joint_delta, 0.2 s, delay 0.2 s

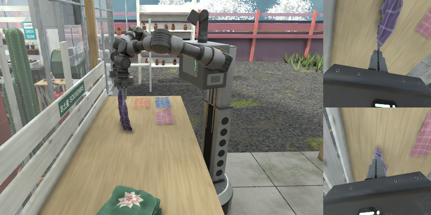R joints 112 15 -117 84 -70 24 69, 588 -156 1049, 0 1 -100, -100 1 0, 2. L joints 111 2 -118 72 -70 28 -114, 598 72 1050, 0 0 -100, -100 7 0, 2. Torso joints 773. Base. Camera 854 1376 1486, -33 -87 -36, -94 35 0

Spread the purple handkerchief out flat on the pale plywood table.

R516411469357479576440498 L524512471441481548452498 B500500500
